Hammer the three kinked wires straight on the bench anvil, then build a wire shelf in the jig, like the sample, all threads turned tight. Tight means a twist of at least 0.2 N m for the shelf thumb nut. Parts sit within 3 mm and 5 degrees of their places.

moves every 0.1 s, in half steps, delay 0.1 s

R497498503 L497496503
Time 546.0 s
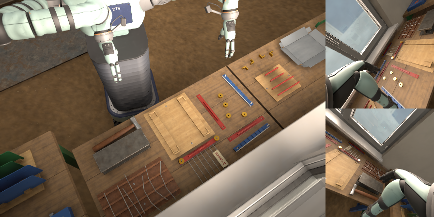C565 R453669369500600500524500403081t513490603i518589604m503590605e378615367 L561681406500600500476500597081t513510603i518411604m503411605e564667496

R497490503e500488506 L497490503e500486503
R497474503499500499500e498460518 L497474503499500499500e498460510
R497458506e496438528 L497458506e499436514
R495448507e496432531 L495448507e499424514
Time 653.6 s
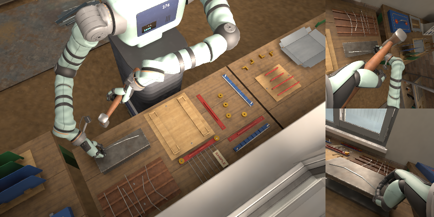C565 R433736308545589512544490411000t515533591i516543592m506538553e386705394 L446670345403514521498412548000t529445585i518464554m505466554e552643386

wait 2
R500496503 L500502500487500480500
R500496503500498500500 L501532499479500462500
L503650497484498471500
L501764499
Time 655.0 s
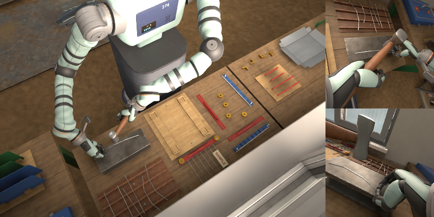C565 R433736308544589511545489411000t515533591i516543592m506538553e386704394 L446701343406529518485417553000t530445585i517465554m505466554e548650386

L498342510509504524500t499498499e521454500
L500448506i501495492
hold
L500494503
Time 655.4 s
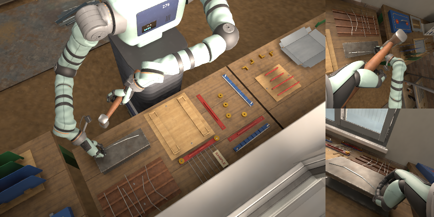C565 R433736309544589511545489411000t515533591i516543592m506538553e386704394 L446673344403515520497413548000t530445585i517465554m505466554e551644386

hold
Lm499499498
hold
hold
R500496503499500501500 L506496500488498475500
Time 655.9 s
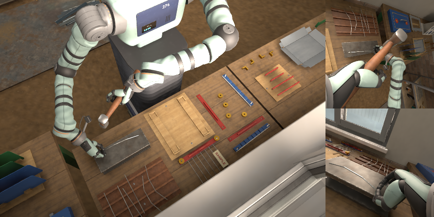C565 R433736308544589511545489411000t515533591i516543592m506538553e386704394 L446672344403514521498412548000t530445585i517465554m504466554e551644386

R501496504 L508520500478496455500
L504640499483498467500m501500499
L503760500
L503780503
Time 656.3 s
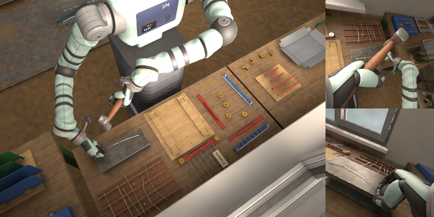C565 R433736309543590511545489411000t515533591i516543592m506538553e386704395 L447695343408536518479420556000t530445585i517465554m504466554e544652386

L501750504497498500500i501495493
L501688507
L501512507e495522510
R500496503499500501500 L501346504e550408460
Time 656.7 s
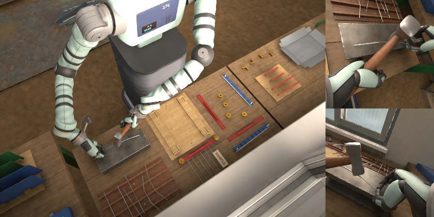C565 R433736308543590511545489411000t515533591i516543592m506538553e386704395 L447740343408535518480420556000t529445586i518465554m505466554e535678394

R501496501497500503500 L500266503505498509500e562352452
L496216504518500538500e564368472
L494220508526502555500e554420494
R500496503 L498330510515504538500
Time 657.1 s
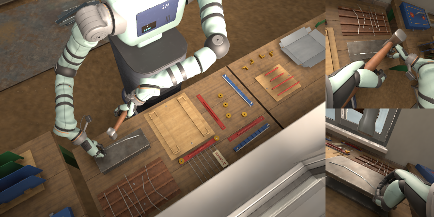C565 R433736308542590510545489411000t515533591i516543592m506538553e386705395 L446687343403519518492413548000t530445586i518464554m505466554e551649386

L501440507i500495493
hold
hold
Lm499499498
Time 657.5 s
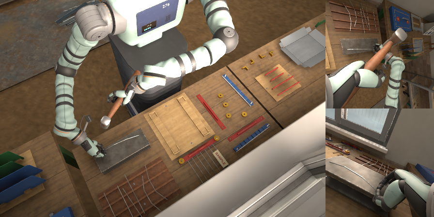C565 R433736308542590510545489411000t515533591i516543592m506538553e386704395 L446674344402507520502410544000t530445586i517464554m505466554e552649386

L501494504499500501500
hold
hold
R500496503508498503500 L504492502482500468500i500495492
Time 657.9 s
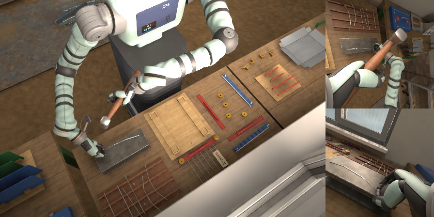C565 R433736308542590510545489411000t515533591i516543592m506538553e386704395 L446673344402506520503410544000t530445586i517464554m504466554e552649387

R500496500514498506500 L506514500467500440500m501499499
R499496501508498503500 L504636499475500458500
R499496501 L501760499489500485500t499497499
L504784502
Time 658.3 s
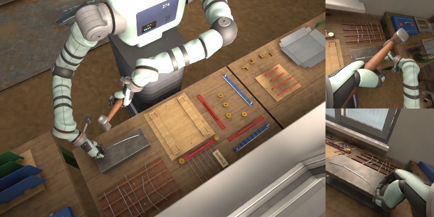C565 R432736309540590516547495412000t515533591i516543592m506538553e384702392 L447695343408536518480420556000t530445586i517464554m505466554e545652386

L504756504i501495492m500500499
L501680507
R500496506499500501500 L500498508t499497498e501512504
L501338504e552396456
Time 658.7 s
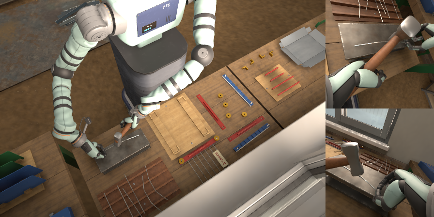C565 R433736308540590517547496412000t515533591i516543592m506538553e384702391 L447740343408536518481420557000t529445586i517464554m505466554e535678394

R501496501500500503500 L503258500m500500498e553332449
L501204501e540304467
L500278508t499497498
L498528510
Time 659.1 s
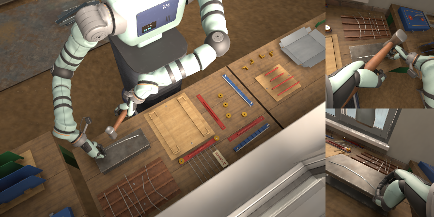C565 R433736308538591516547496412000t515533591i516543592m506538553e384702391 L448693343409537516478421557000t529445586i517464554m505466554e546646385

L499728501
L500762503i501495493
L501734504
L501650507
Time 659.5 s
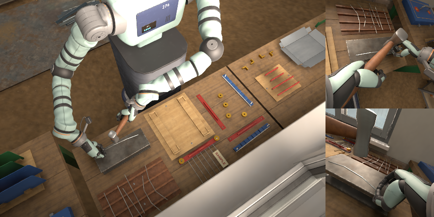C565 R433736308538591516547496412000t515533591i516543592m506538553e384702391 L447729343408536518480420556000t529445586i517464554m505466554e538676392

R500496506499500501500 L501466507
L501318504
R503496503499500501500 L501244504509498516500t499498498e563352456
L495198507523500546500e565382479
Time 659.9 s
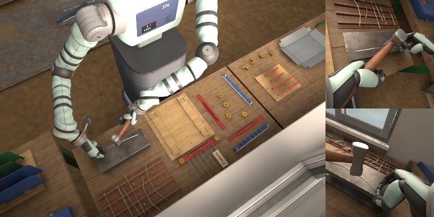C565 R432736308538591516547496412000t515533591i516543592m506538553e384702392 L447715343408535517480420556000t529445586i518464554m505467554e546658387

L494246511524502551500e545436497
L500372508511504527500m500499498
hold
L499492501500502506500
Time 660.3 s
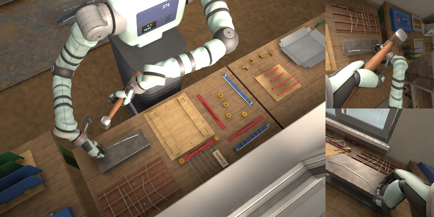C565 R433736309537591515547496412000t515533591i516543592m506538553e384702392 L446674344402509520501411545000t529445585i518464554m505466554e552649387

hold
hold
Li500495492
hold
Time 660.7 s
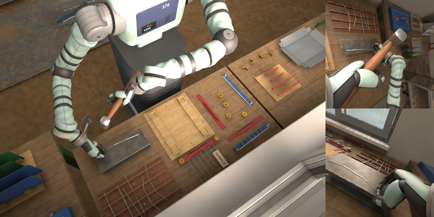C565 R433736308537591516547496412000t515533591i516543592m506538553e384702392 L446674344402507520503411545000t529445585i518464554m505466554e552650387

hold
R499496501490502498500 L506492503482500468500
R499496501485502495500 L507512502469498442500m500499499
R498496504489502497500 L504632499476498459500
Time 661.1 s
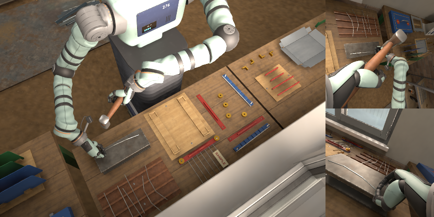C565 R433736308539591510546490412000t515533591i516543592m506538553e385704394 L447676344406530518484417554000t529445585i517464554m505466554e549638386

L501758501i501496492
R503498500 L503776503t500498499
L503742503
L501694504
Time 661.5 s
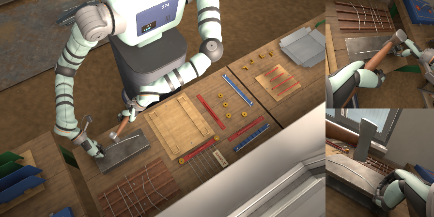C565 R433736308539592508545488412000t515533591i516543592m506538553e386704395 L447731343408535518481420556000t529445585i517464554m505466554e540673391

L500524508e487510504
R500494506499500501500 L501350507e548386451
R501496501 L501262501e555334447
L501206501m500500498e543310467
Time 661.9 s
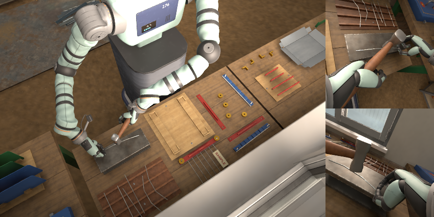C565 R432736308539592508545488412000t515533591i516543592m506538553e386704395 L447712343408536516479421557000t530445586i517465554m505466554e544658387

L498254507e526348490
Rt502518486 L497498508
L498718504
L500766503
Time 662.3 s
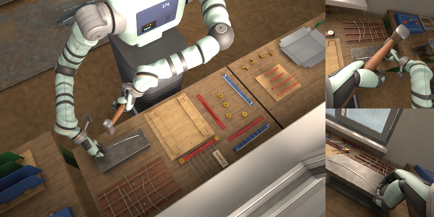C565 R432736309539592508545488412000t515533591i516543592m506538553e386704395 L447707344408536517479420557000t530445586i517465554m505466554e545655386

L501738504t499497498
L501664507i500495493
R500494506499500501500 L500486508e502484493
R501494504497500503500 L501328504e551372449
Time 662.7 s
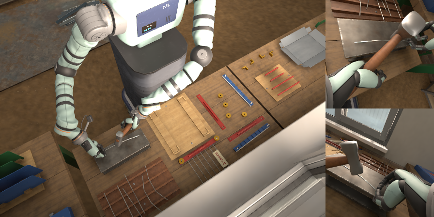C565 R433736308538592507545488412000t515533591i516543592m506538553e386704395 L447735344408535517480421558000t529445585i517465554m504467554e539675392

R501496501 L500250503508498512500e563352456
L494202505521500543500e566392483
L494234511524504554500i501495493e554440500
L500356508513504532500
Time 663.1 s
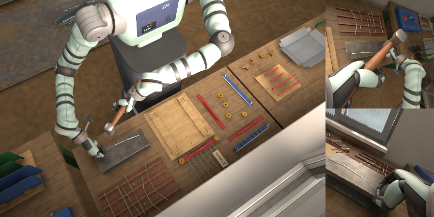C565 R433736308538592507545488412000t515533591i516543592m506538553e386704395 L446678344403512519498412547000t529445585i517464554m504466554e552649386

L501458504
hold
hold
hold
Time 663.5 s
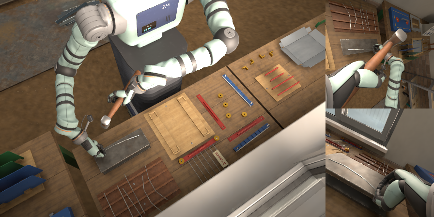C565 R432736308538592507545488412000t515533591i516543592m506538553e386705395 L446674344402507520503411545000t529445585i517464554m504466554e553649387

L501494504499500501500m500499499
hold
hold
R500496503504498502500 L501492501482500468500
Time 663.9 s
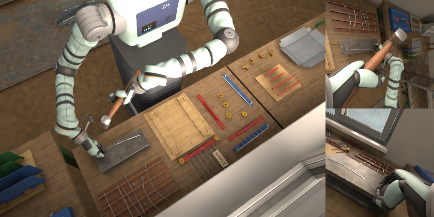C565 R433736308538592507545488412000t515533591i516543592m506538553e386705395 L446673344402506520503411545000t529445585i517464554m504466554e553649387

R500496503508498503500 L501514499469500442500
L502634496478498458500i501495492m500500499
L501758499
L504780504
